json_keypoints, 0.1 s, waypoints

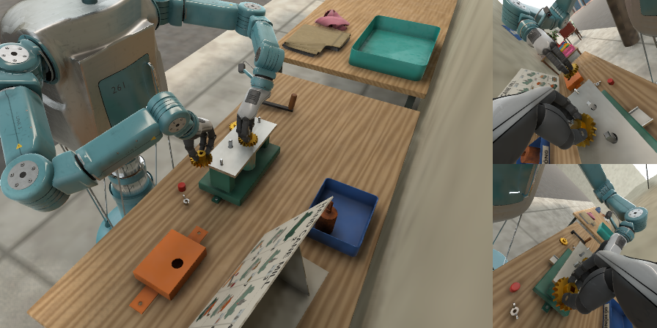R 431 -77 193, 0 0 -100, 0 100 0, 18, tips 16 30 124, 21 63 125, 4 63 125. L 479 93 160, 0 0 -100, -8 100 0, 18, tips 16 -31 124, 21 -63 125, 4 -65 125. Base. Camera 861 -609 797, -35 63 -69, 87 49 1
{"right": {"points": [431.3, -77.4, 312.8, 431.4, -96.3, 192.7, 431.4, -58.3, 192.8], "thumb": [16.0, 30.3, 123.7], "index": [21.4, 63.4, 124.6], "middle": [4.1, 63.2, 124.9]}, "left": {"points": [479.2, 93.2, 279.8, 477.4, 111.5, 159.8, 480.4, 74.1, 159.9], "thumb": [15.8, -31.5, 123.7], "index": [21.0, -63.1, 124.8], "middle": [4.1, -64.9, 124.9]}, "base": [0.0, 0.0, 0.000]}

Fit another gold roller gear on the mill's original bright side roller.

{"right": {"points": [430.9, -77.5, 313.1, 431.1, -89.3, 193.1, 431.1, -65.5, 193.1], "thumb": [16.8, 50.2, 116.6], "index": [20.4, 52.4, 121.1], "middle": [4.5, 54.5, 121.2]}, "left": {"points": [479.5, 93.6, 272.5, 478.1, 104.4, 152.5, 479.8, 81.5, 152.6], "thumb": [16.2, -51.5, 116.7], "index": [20.2, -49.8, 120.0], "middle": [4.5, -56.1, 121.7]}, "base": [0.5, 0.3, 0.000]}
